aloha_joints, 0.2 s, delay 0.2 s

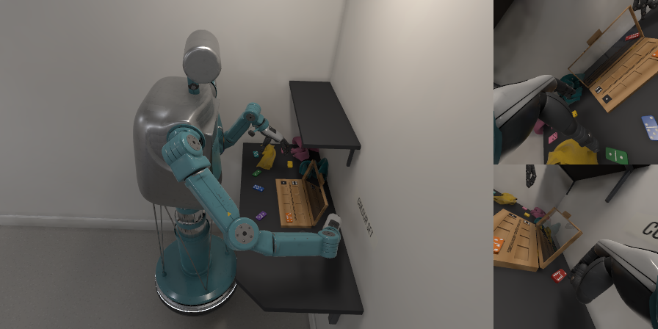R joints 49 37 -45 59 116 -53 -72, 580 -207 58, 10 43 -90, 51 75 42, 0, tips 21 44 80, 17 46 124, 6 44 75. L joints 11 2 -20 144 -9 -111 14, 379 157 148, 0 0 -100, -100 0 0, 96, tips 15 12 123, 21 -106 124, 4 -106 125. Torso joints 308. Base. Camera 262 -981 961, 0 79 -61, 100 2 3
[0.191, 0.043, -0.342, 2.510, -0.162, -1.942, 0.252, 1.00, 0.015, 0.012, 0.123, 0.021, -0.106, 0.124, 0.004, -0.106, 0.125, 0.859, 0.643, -0.793, 1.033, 2.026, -0.931, -1.260, 0.00, 0.021, 0.044, 0.080, 0.017, 0.046, 0.124, 0.006, 0.044, 0.075, 0.308, 0.000, 0.000, 0.000]

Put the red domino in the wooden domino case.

[0.191, 0.043, -0.342, 2.510, -0.162, -1.942, 0.252, 1.00, 0.015, 0.012, 0.123, 0.021, -0.106, 0.124, 0.004, -0.106, 0.125, 0.865, 0.627, -0.798, 1.022, 2.017, -0.923, -1.258, 0.00, 0.021, 0.045, 0.081, 0.017, 0.047, 0.124, 0.006, 0.043, 0.075, 0.308, 0.000, 0.000, 0.000]
